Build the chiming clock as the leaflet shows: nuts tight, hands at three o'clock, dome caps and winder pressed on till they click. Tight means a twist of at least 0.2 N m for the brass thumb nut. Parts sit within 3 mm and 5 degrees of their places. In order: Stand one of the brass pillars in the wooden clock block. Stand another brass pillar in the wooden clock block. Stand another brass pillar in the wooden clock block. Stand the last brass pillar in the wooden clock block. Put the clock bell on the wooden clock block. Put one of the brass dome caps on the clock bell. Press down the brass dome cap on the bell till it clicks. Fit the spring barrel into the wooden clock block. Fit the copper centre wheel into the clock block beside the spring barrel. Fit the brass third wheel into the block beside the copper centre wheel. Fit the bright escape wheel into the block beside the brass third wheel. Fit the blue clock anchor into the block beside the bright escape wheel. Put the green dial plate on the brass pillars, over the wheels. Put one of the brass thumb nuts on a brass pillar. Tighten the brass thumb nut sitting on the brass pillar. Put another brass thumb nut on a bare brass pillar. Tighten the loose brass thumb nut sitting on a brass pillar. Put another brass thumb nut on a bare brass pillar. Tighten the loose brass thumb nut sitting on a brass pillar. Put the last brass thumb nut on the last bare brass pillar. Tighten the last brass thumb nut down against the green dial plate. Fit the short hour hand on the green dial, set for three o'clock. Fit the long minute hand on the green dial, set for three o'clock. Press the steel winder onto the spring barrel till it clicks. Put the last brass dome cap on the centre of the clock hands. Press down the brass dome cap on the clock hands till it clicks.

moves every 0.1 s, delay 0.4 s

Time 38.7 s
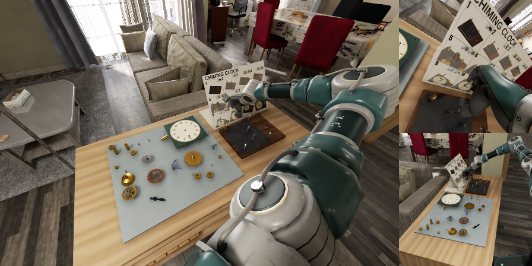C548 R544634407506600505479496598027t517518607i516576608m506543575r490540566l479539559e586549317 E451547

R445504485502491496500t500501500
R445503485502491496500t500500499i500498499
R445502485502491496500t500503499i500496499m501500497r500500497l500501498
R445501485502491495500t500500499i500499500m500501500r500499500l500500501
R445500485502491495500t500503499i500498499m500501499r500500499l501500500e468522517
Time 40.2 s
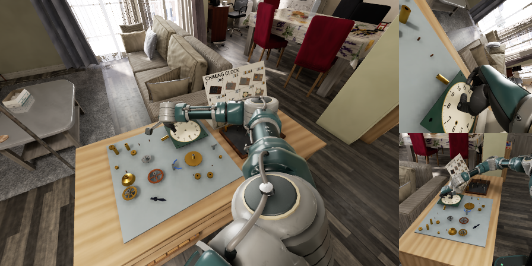C548 R462644387524595521437499577014t518526606i517567607m506543574r490540566l478539559e547580338 E451547

hold
hold
hold
hold
hold
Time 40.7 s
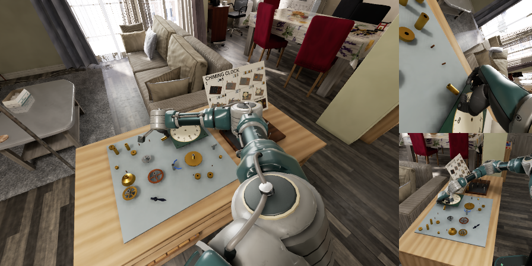C548 R455650386526594523433500574014t518526606i517567607m506544574r490540566l478539559e538585338 E451547

hold
hold
R501499499
hold
R501499499
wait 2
R496506495
R493513493e492504500
R495519494
R500518500
R504519502
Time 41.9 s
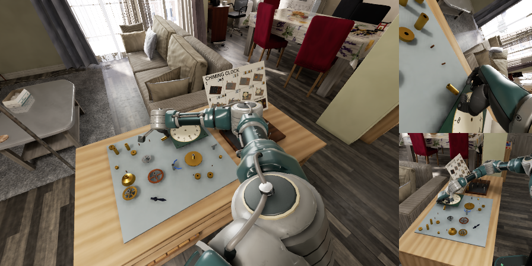C548 R455650386525594523433500574014t518526606i517567607m506544574r490540566l478539559e538585338 E451547

R504516502
R504513502
R504510501
R502505501
hold
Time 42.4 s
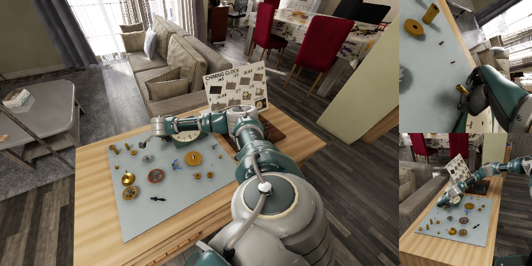C548 R454659386525594523433500574014t518526606i517567607m506544574r490540566l478539559e536588338 E451547

R501501499
Ri499501502
Rt500502501i500499502
Rt500504500i500496501
Rt500504500
Rt500504500i501495501
Ri501496501
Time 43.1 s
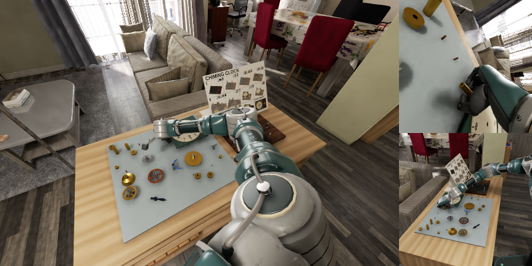C548 R455663387525594523433499574014t518526606i518567607m506544574r490540566l478539559e535590337 E451547

Rt500502500i501496501
Rt500502500i500495501
Rt500503500
Rt500499500i499500500
R500501497t500501498i500498498m500500498r500500498l501500499
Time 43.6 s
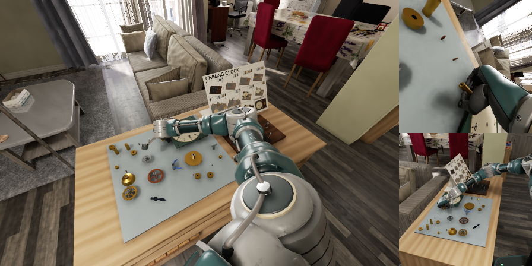C548 R455662387525594523433499574006t518531607i518562607m506543574r490540566l478539559e535590337 E451547

R498499495m500500497r500500497l501500497
R495498493t500503499m500500497r500500497
R493498492t500502500i500498500m500500497r500500497l500500497
R493499493t500501500m500500497l500501498
R495500494m500500497r500501498
R497501496
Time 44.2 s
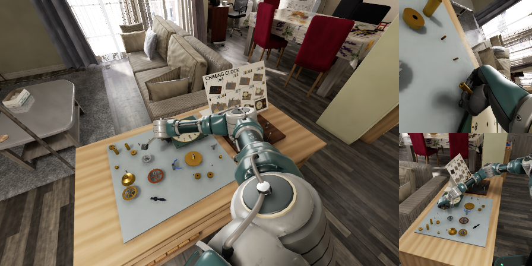C548 R455663386525594523433500574004t517532606i518559607m506544572r490540564l479539558e535590337 E451547

hold
hold
Ri500499500
hold
Rt500499500i500501500
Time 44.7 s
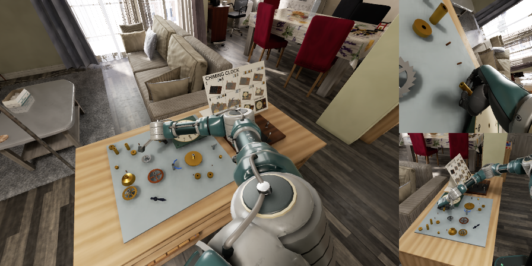C548 R452662384525594523433500574003t518533606i518559607m506544568r490541561l479540555e533591337 E451547

Rt500498500
Rt500497501i500502500
Rt500497501i499503500
Rt500494501i499508501m500500501r500500501l500500501
Rt500493501i499508501m500500504r500500502l500500502
Rt500494501i499507501m500500505r500500504l500499503
Rt500496500i499505501m500500504r500499503
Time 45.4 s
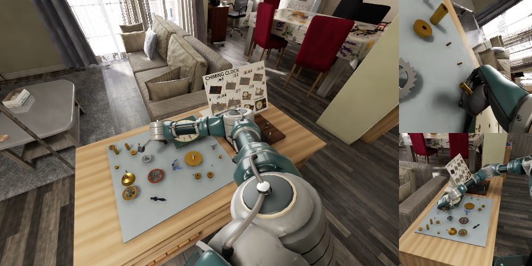C548 R452663384525594523433500574005t517531606i518560607m506544568r490541561l479540555e533591337 E451547

R501500500r500500502l500499502
R504499502t500501499i500500501m500500502r500500502
R507499505t500504499i500497500m500500499r500500499l501500499
R508500506t500504499m500500497r500500497l501501498
R507501505l501500497
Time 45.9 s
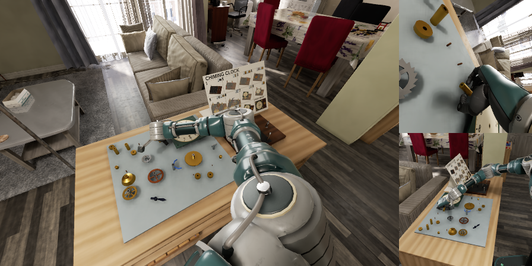C548 R452663384525594523433500574017t517524607i517569607m506543573r490540564l478539558e533591337 E451547

R505501502t500502500i500498500m500500497r500500497l500500498
Rt500499501i500502501m500500503r500500502l500500502
Rm500500504r499501503l500500502
Ri499503502
R500501499i499503502r500500502l500500502
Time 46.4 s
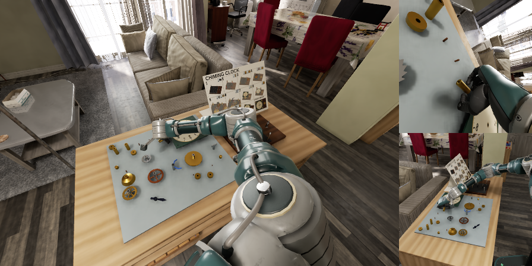C548 R454663386525594523433500574012t517527605i517566607m506543571r490540563l479539557e535590337 E451547

Ri499503502
Ri499504502
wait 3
Rt500505500i500497501
Ri500496501
hold
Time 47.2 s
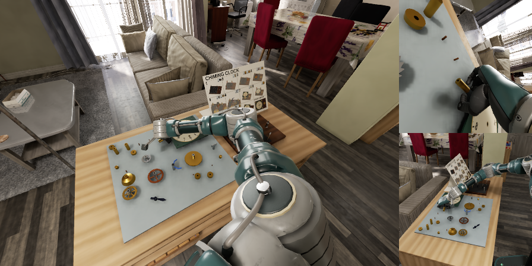C548 R455663387525594523433499574014t517526606i517567607m506543574r490540566l479539560e535590337 E451547

Rt500502500i500495501
R501499498
R501496498t500502500i500495500
R501491498t500502500i500495500
R500486499i500497500
R500483499t500500499i500498499m500500499r500500499l500500499
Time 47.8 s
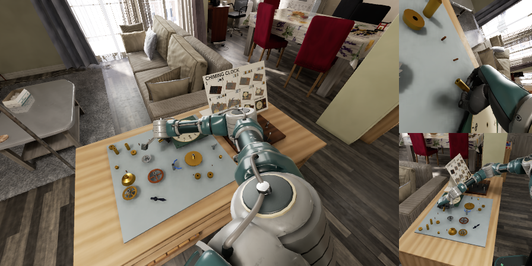C548 R454662387525594523433499574007t517531606i518563607m506543574r490540566l479539560e535590337 E451547

R499481499t501501498i501498498m500500497r500500497l500500497
R499480497t501503498i501496498
R499481494m500500497r500500497l501500497
R498486487t500503499m500500497r500500497e502493502
R496492480m500500497r500500497l501501498
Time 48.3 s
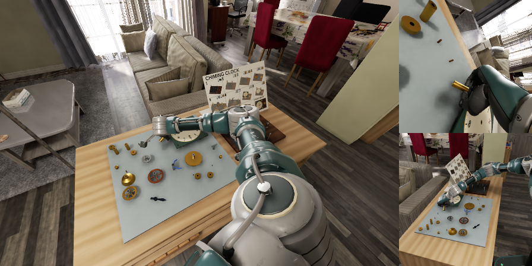C548 R455657386525594523433500574004t517532607i518559608m506543573r490540565l479539559e537588338 E451547

R495498474m500500497r500501498l500501498
R494502471
R494503471
R495502473m500501499r499501499
R497502480
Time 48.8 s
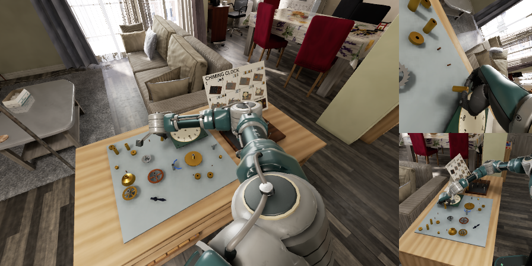C548 R453651381525594523433499574003t518533606i518559608m506544568r490540561l479540555e538585338 E451547

R498501490
hold
R500499499
hold
Rt499501499
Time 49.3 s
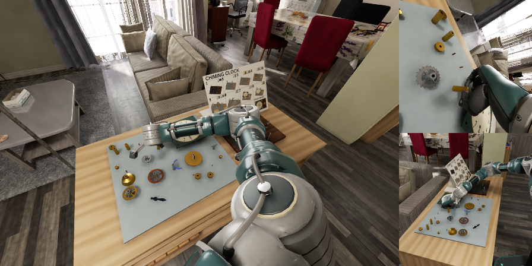C548 R451652369525594523433499574003t518533606i518559608m506544566r490542559l479540554e537588338 E451547

Ri500497498m500500501r500500501
Rt499500500m500499502l500500501
Rm500499503r500499502l500500502
Ri500498499
Rm500500502r500500502l501499502
Rm500500502
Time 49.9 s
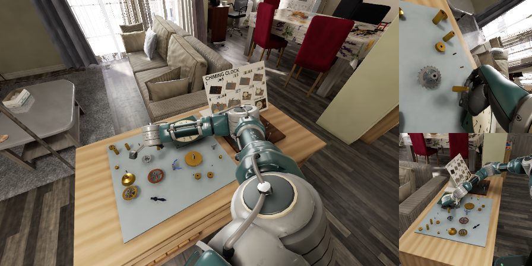C548 R451652369525594523433500574003t517533606i518559608m506544566r490542560l479540554e537588338 E451547

hold
Rr500500501l500500501
Rm500500501
hold
hold
R499499498503500498500
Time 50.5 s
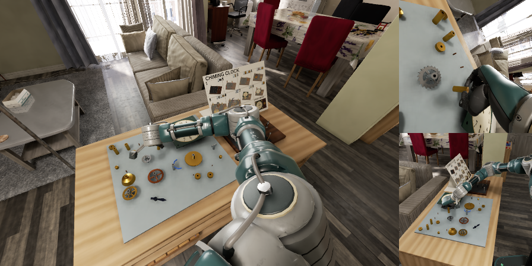C548 R451652369525594523433500574003t517533607i518559608m506543571r490541563l479539557e537588338 E451547

R499500498506500496500
R498500497508500494500m500500501r500499501
R499500497509500494500
R499500497509500493500
R499501497509500493500
R499500498509500494500
R499501497509500494500e488502500
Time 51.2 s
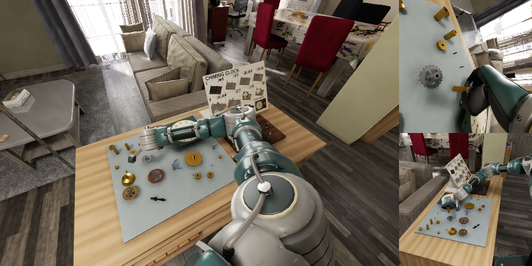C548 R451652369530591529433498574003t517533607i518559608m506543571r490541564l478540557e534590338 E451547

R499502498507500495500
R499503498504500497500
R500504499
R500505498
R500503498
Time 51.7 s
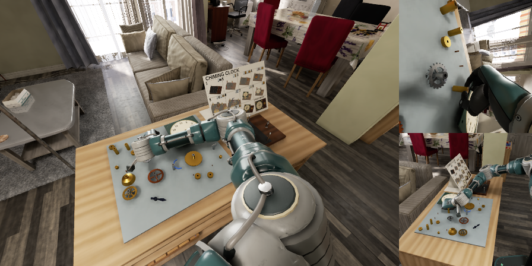C548 R451653368540580544433494574003t517533607i518559608m507543572r490540564l478539558e528592337 E451547

hold
hold
hold
hold
hold
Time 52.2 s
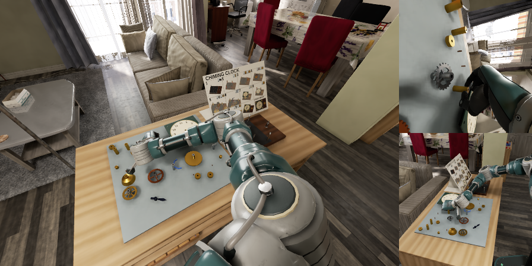C548 R451655368542579545433494574003t517533607i518559608m507543572r490540564l478539558e526593337 E451547

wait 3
R500500499i500499500
Ri500499500
Rt500499500i500501500
Rt500498501i500502500
Rt500497500i500503499
Rt500496500i499503499
R500499499t500495500i499507500m500500501r500500501l500500501
Rt500497500i499505500
